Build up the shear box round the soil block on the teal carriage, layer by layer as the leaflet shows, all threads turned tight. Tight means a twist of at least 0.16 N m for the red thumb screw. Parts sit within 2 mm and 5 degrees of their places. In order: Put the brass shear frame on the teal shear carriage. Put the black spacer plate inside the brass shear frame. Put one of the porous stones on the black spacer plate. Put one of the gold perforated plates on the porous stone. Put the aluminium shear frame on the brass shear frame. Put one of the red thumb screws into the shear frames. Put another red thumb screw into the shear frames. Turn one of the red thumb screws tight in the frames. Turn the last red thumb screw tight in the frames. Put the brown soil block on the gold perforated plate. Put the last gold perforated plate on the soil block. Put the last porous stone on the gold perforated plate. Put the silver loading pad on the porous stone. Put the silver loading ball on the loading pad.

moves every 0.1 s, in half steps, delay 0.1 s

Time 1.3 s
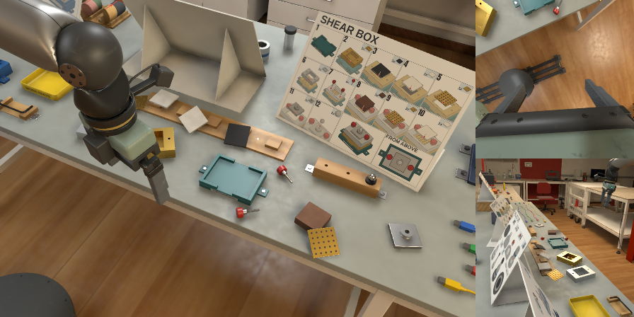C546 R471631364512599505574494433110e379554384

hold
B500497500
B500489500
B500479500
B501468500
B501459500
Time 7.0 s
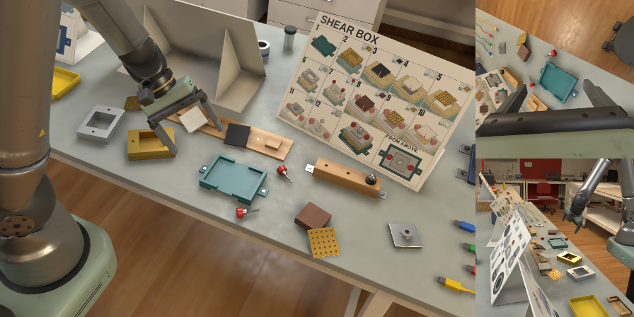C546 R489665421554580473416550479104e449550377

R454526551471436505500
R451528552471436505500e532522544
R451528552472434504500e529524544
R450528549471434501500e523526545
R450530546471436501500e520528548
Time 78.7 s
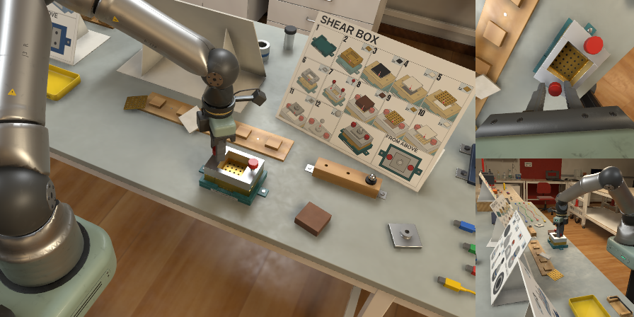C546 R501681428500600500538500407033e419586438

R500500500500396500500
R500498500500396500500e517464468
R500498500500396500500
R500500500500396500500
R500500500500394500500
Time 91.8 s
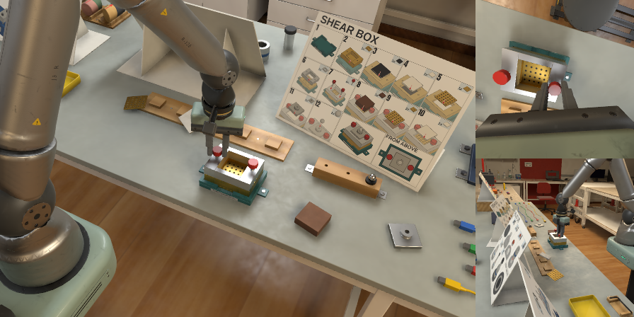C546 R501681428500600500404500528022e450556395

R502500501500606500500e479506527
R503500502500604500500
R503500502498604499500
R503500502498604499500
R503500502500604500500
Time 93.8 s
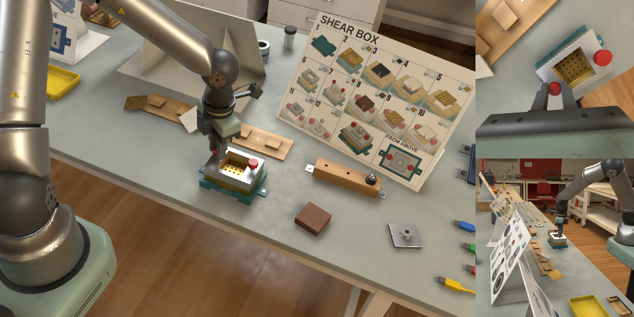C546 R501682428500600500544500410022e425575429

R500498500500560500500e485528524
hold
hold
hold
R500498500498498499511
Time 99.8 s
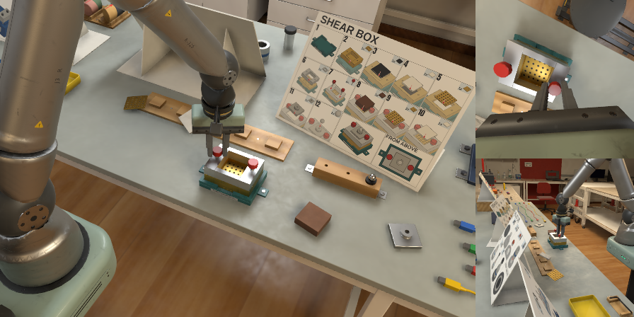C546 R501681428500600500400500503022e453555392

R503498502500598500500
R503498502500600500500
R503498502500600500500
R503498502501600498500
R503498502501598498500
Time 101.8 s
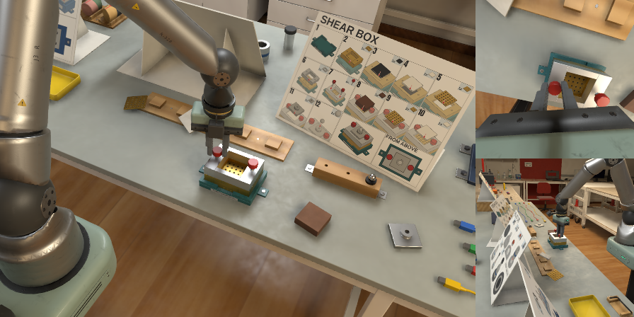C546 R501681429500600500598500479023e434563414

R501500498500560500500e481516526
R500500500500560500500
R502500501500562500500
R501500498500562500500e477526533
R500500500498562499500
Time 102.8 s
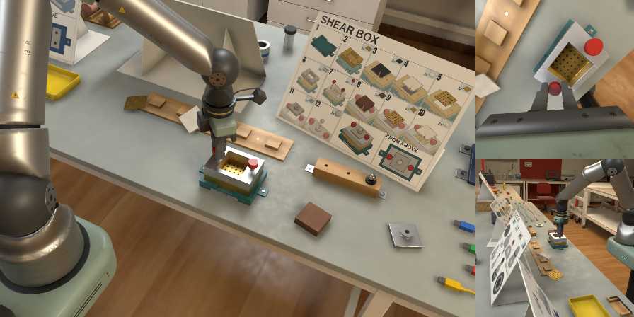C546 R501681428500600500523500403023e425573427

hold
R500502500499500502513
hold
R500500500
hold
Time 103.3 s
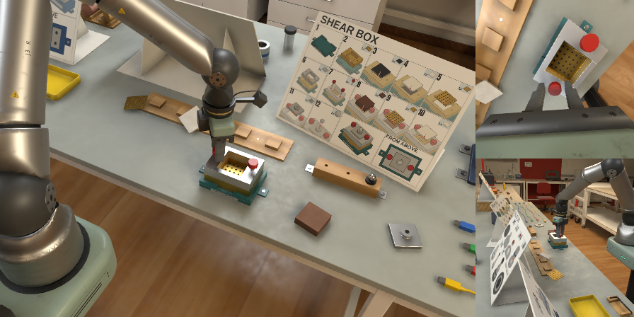C546 R501681428500600500521500402035e426574428

hold
hold
R500496500500458500506
R500492500500416500500
R500486500500402500500
R500482500500402500500
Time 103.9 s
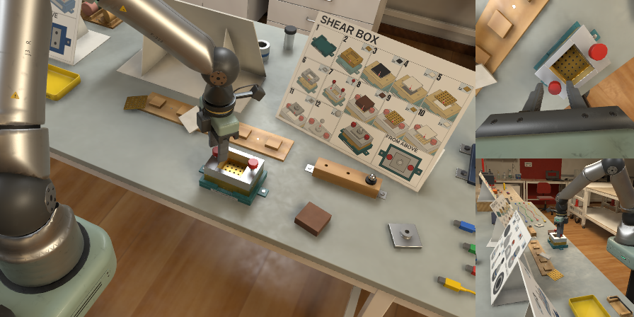C546 R501680428500600500551500414041e427570424

R500480500500402500500
R500480500502402501500
R500486500502402501500
R504492498500402500500
R508498495500402500500
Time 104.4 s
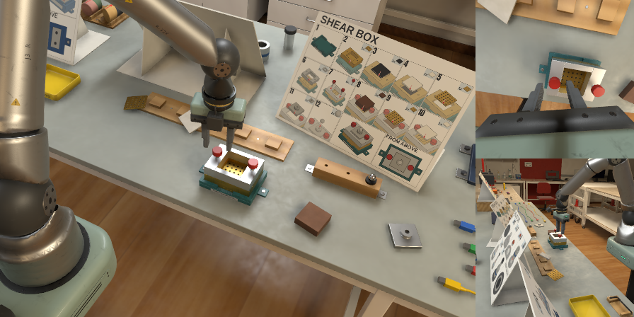C546 R501676428500600500600500501041e434560409

R513500494500402500500
R517500492500402500500
R520500491500402500500
R524500489500402500500
R527498486500402500500
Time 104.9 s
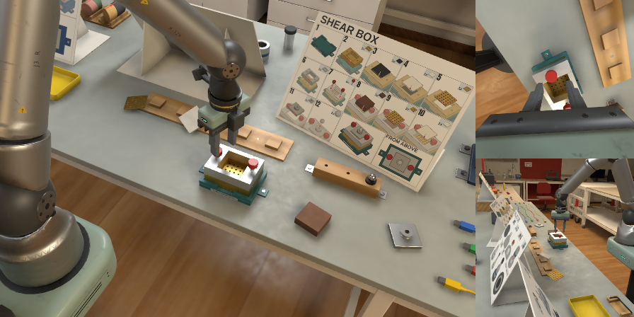C546 R506675426500600500557500582041e443557402

R530500486500402500500
R530500486499402502500
R530500486499402502500
R528500485500402500500
R527500486500402500500e526502485
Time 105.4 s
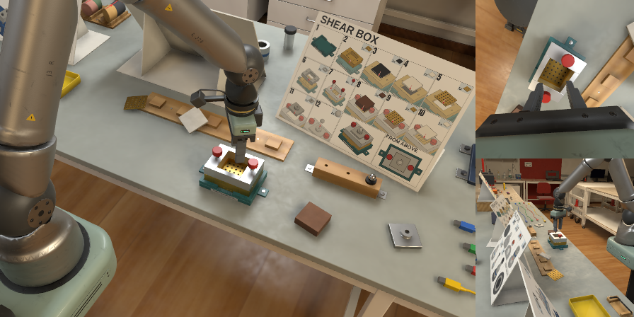C546 R513675423500600500474500597041e450557397

R526500488500402500500e526502485
R521502489500402500500e526502481
R519500488500402500500e523502479
R516498493500402500500e520502479
R510500495500402500500e517500480
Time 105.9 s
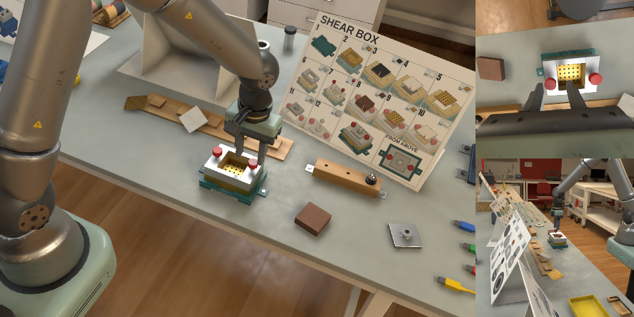C546 R520675419500600500406500535041e457557392

R505502496500402500500
R503502499500402500500
R500506500500402500500
R500512500500402500500
R500516500500402500500
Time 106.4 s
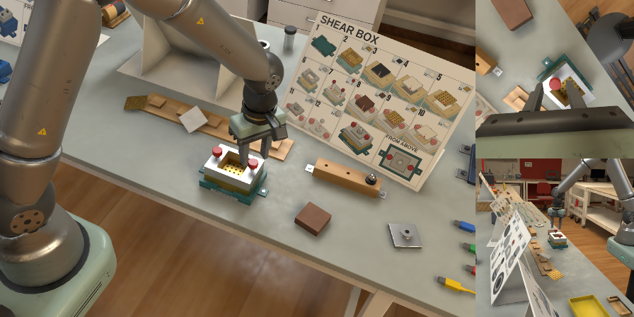C546 R521676419500600500423500436041e463558385

R500516500502402501500
R500514500502402501500
R500514500500400500500
R500512500500400500500
R500508500500410500500
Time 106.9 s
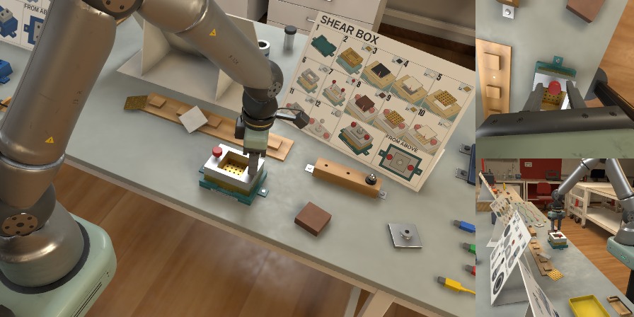C546 R521681419500600500508500400041e469559380

R500504500500446500500
R499500502500482500500
R500500500
hold
R500500500500500500460
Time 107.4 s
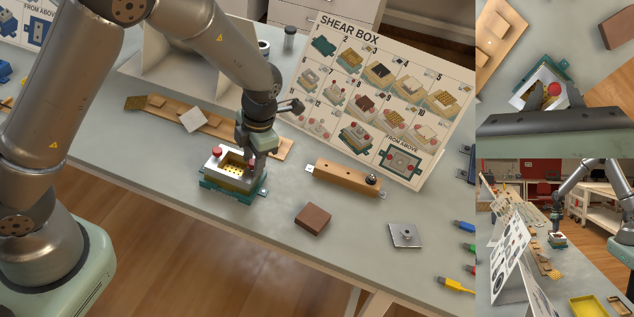C546 R521681419500600500541500409041e470560379

R500500500500502500460
R500500500500510500463e504500490
R500500500500544500500e501500494
R500500500500582500500
R500500500500600500500
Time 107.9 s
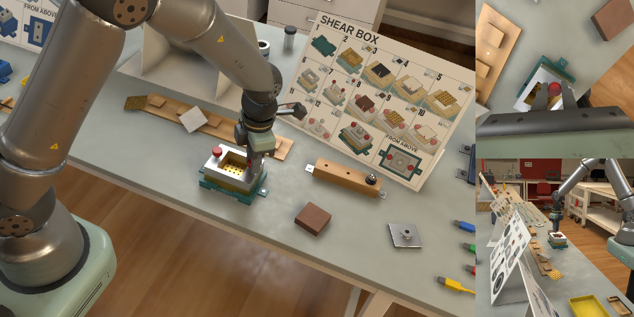C546 R521681419500600500518500402022e471560378

R500500500500604500500
R500500500500602500500
R500500500500602500500
R500500500500602500500
R500500500498604499500
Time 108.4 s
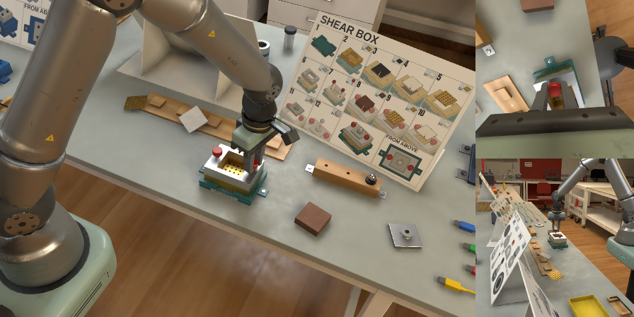C546 R521681419500600500421500439022e466559385

R500500500498602499500
R500500500500602500500
R500500500500604500500
R500500500500602500500
R500500500500602500500
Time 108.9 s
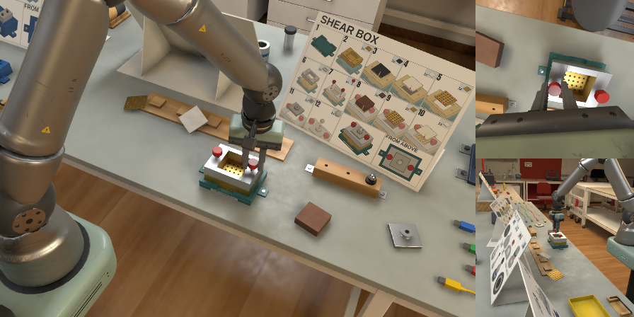C546 R521681419500600500403500524022e463560390

R500500500500604500500
R500500500500604500500
R500498500500602500500
R500498500500602500500e481508533
R500498500500602500500
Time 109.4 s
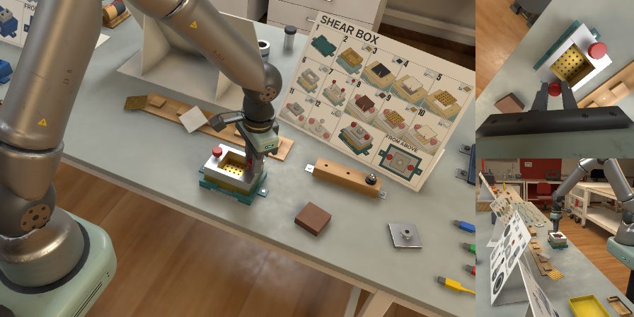C546 R521681419500600500468500595022e459561397

R500498500500602500500
R500498500500604500500
R500498500500604500500
R500498500500602500500
R500498500499602502500
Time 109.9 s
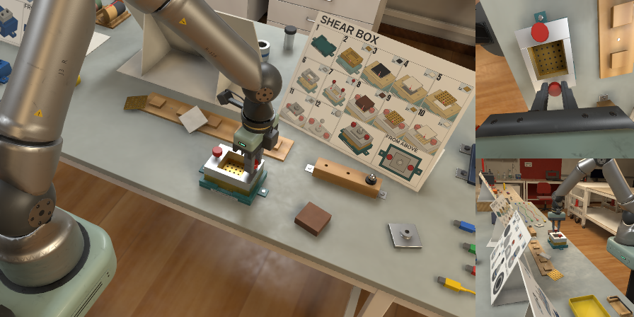C546 R521682419500600500562500578022e454563406

R500498500500602500500
R500498500500602500500
R500498500500604500500
R500498500498604499500
R500498500499602502500e480528544
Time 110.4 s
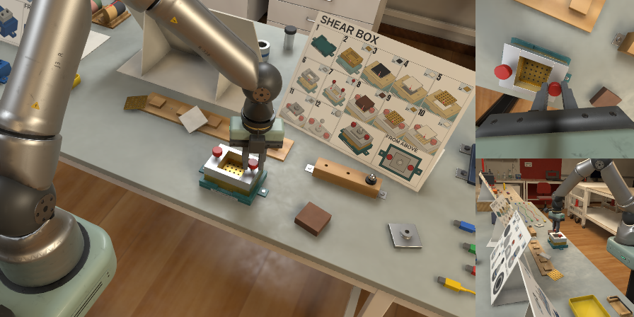C546 R521682419500600500599500490022e450568415

R500498500500602500500
R500498500498602499500
R500498500500604500500e481538545
R500498500500604500500
R500498500498602499500
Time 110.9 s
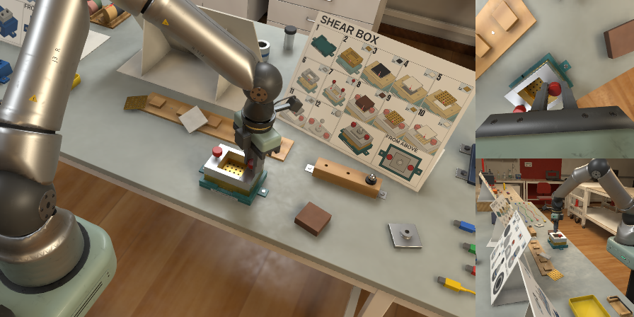C546 R521682419500600500545500411022e444576427

R500498500498594499500
R500498500500558500500
R500498500500520500500e495512511
hold
hold
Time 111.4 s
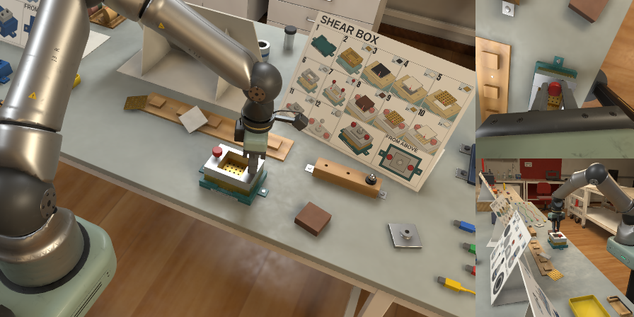C546 R521682419500600500490500400022e441583434

R500498500499498502511
R500498500500490500500
R498500499500454500500
R498500499500416500500
R501500498500400500500
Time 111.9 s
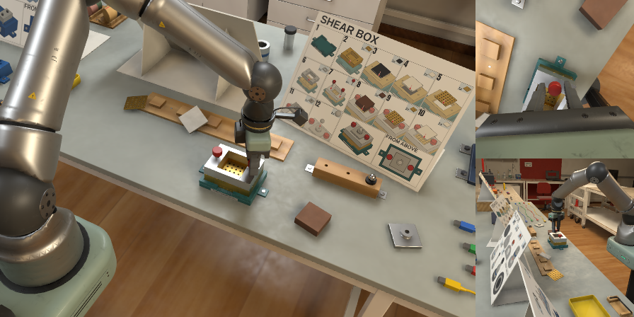C546 R521681419500600500515500401033e442582433

R501500498500396500500
R500500500500396500500
R500500500500396500500
R500500500500396500500
R500498500500396500500
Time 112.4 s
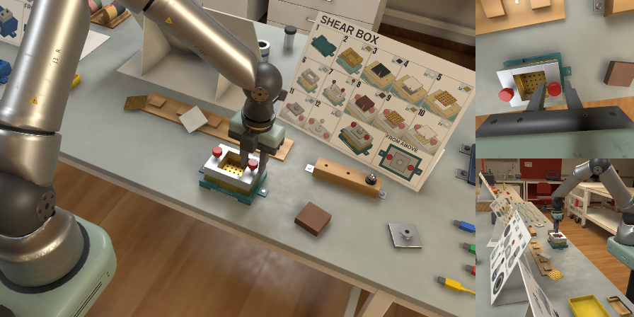C546 R521682419500600500592500460033e446572422

R500498500500396500500
R500500500500396500500e516482467
R500500500500396500500
R500500500500396500500
R500500500499396502500
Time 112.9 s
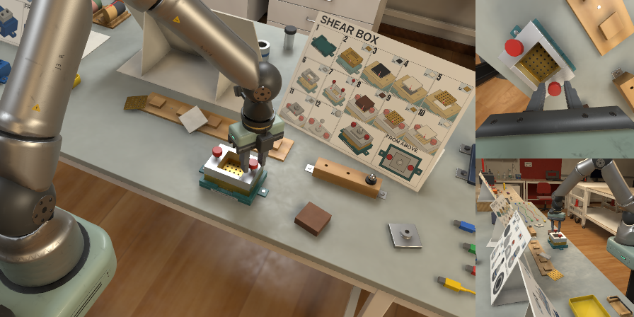C546 R521681419501600500582500557033e451566412

R500500500499396502500
R500500500502396501500
R500498500502396501500
R500500500500396500500
R500500500500396500500
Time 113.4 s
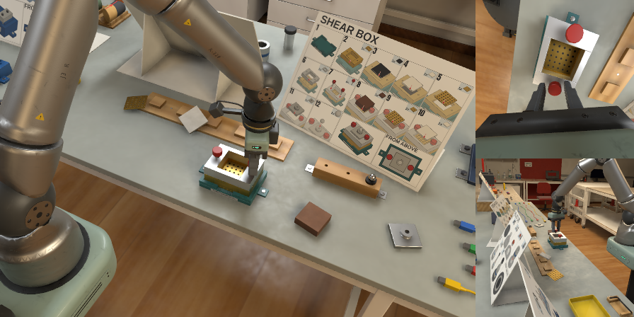C546 R521681419500600500495500600033e456562403

R498500499500396500500
R500498500500396500500
R500500500500396500500
R500500500500396500500e513496480
R500500500500396500500
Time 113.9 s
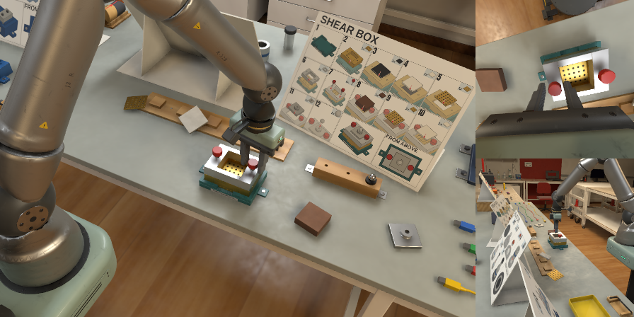C546 R521681419500600500408500539033e461560393

R500500500500396500500
R501500498500396500500
R500500500500396500500
R500500500500396500500
R500500500500396500500
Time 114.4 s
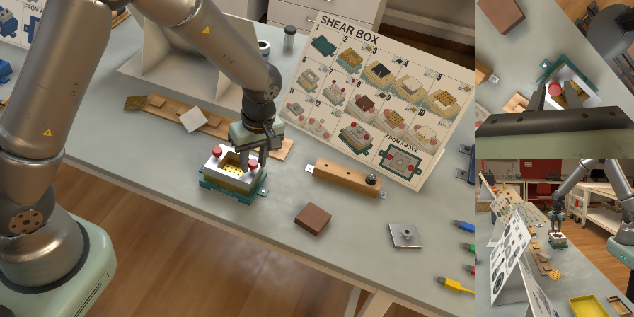C546 R521681419500600500413500451033e465559388

R500500500500396500500
R500500500500396500500
R500500500500396500500
R500500500500396500500
R500500500500396500500
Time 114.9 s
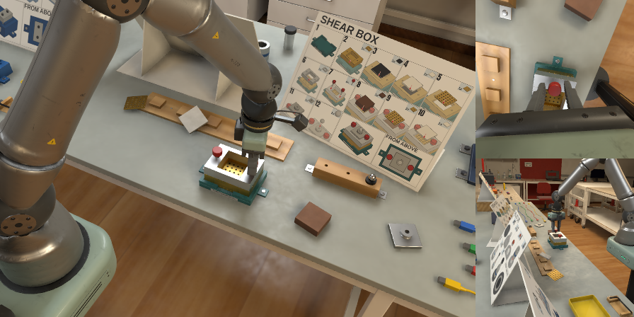C546 R521681419500600500506500400033e470559379

R500500500500404500500
R500500500500440500500
Re509504486
hold
hold
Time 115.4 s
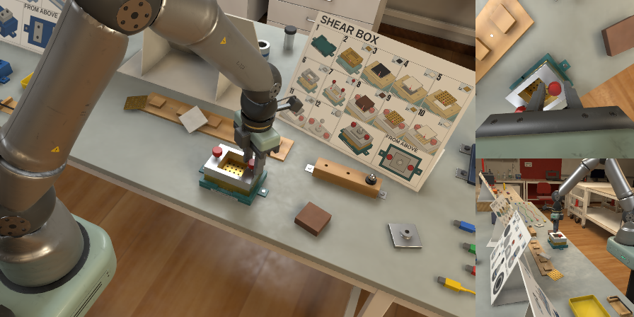C546 R521681419500600500550500414033e472560375

R500500500500502500466
R500500500500510500500e506502494
R500500500500544500500e502500497
R500500500502582501500
R500500500500600500500
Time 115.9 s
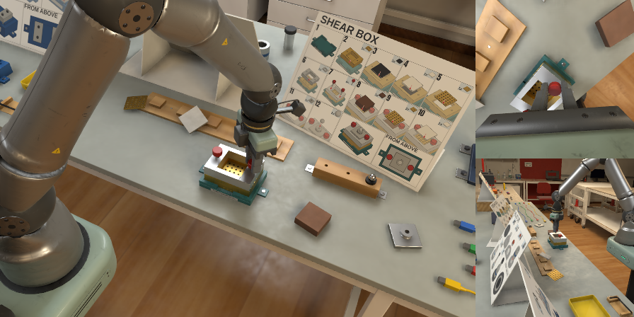C546 R521681419500600500528500404022e473560375

R500500500500604500500
R500500500500604500500
R500500500500604500500
R500500500500604500500
R500500500500602500500
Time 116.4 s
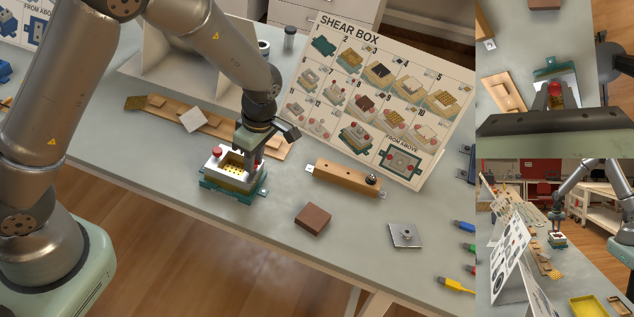C546 R521681419500600500433500425022e469559381

R500500500500602500500
R500500500500604500500
R500500500500604500500
R500500500500604500500
R500500500500604500500
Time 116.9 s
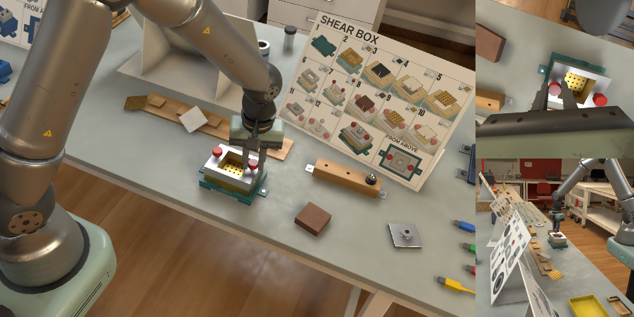C546 R521681419500600500401500516022e465559387

R500500500500602500500
R500500500500602500500
R500500500500604500500
R500500500500604500500
R500500500500604500500
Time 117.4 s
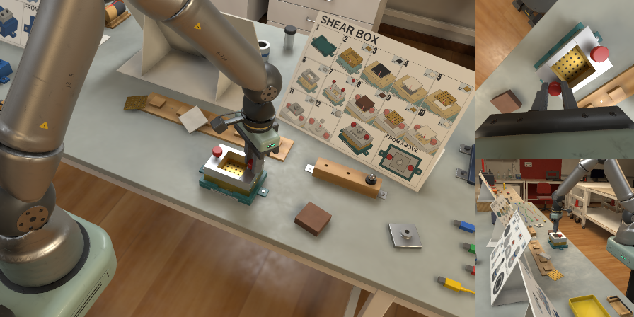C546 R521681419500600500470500596022e460560396

R500500500500604500500
R500500500500602500500e481508533
R500500500500602500500
R500500500500604500500
R500500500500604500500
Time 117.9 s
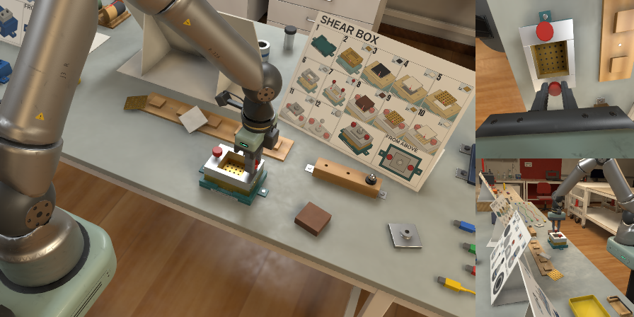C546 R521681419500600500565500576022e455562404

R500500500500604500500
R500498500500604500500
R500498500500602500500
R500498500500602500500
R500498500499604502500
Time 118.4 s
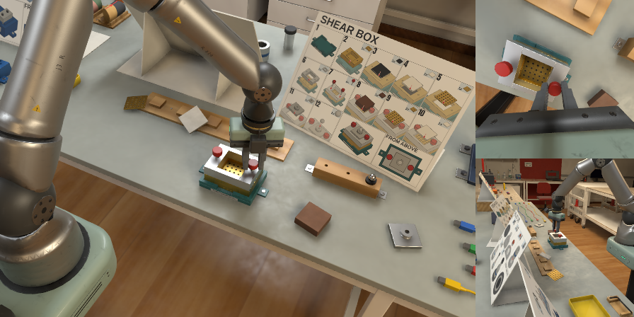C546 R521681419500600501600500496022e452565411

R500498500499604502500
R500498500498602499500
R500500500498604499500e476534549
R500498500500604500500e476540553
R500498500500604500500
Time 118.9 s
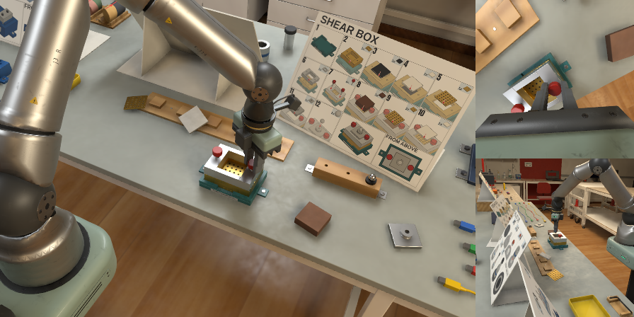C546 R521681419500600500550500413022e446572422

R500498500498596499500
R500498500498558499500
hold
R500498500499502502500
hold
